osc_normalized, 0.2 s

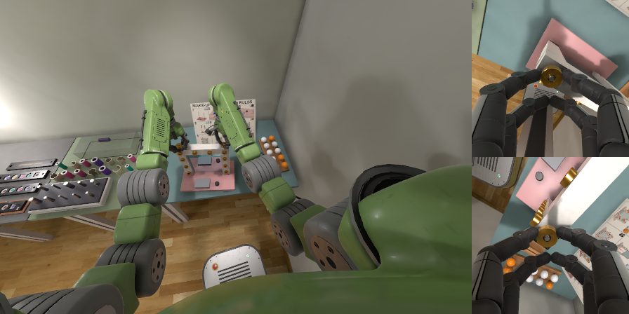R 600 -105 1079, 0 0 -100, 90 44 0, 21, tips 19 -22 147, 18 15 146, -18 7 142, -18 -7 143. L 629 114 1077, 0 1 -100, 29 -96 -1, 24, tips 19 21 147, 18 -19 146, -18 -8 142, -18 7 142. Base. Camera 104 -19 1668, 55 -16 -82, -27 -96 0

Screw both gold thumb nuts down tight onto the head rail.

[0.002, 0.000, -0.001, 0.000, 0.000, 0.000, 0.62, 0.002, -0.030, 0.001, 0.000, 0.033, 0.003, 0.000, 0.031, 0.007, 0.000, -0.037, 0.007, 0.002, 0.000, -0.001, 0.000, 0.000, 0.000, 0.56, 0.001, 0.029, 0.000, 0.000, -0.029, 0.002, 0.000, -0.036, 0.007, 0.000, 0.037, 0.007, 0.000, 0.000, 0.000]
